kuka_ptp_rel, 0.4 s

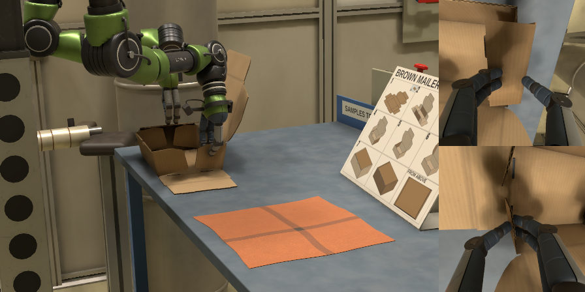R joints -33 -2 90 -23 -103 -64, 377 -42 64, -7 22 -97, -5 97 23, 0, tips 0 -8 145, 12 7 147, -12 8 147. L joints -17 -16 108 -39 -98 -82, 351 213 105, 0 0 -100, 9 100 0, 32, tips 0 25 145, 12 -24 146, -12 -24 147. Torso joints 784. Base. Camera -243 -1759 536, 34 91 -25, 93 -36 -4

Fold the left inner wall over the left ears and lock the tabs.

R: PTP_REL {A1 -2.95, A2 -3.51, A3 2.73, A4 -2.37, A5 3.68, A6 5.16}
R: GRIP(0.2)
L: PTP_REL {A1 0.02, A2 0.07, A3 -0.07, A4 0.00, A5 0.00, A6 -0.03}
L: GRIP(32.3)
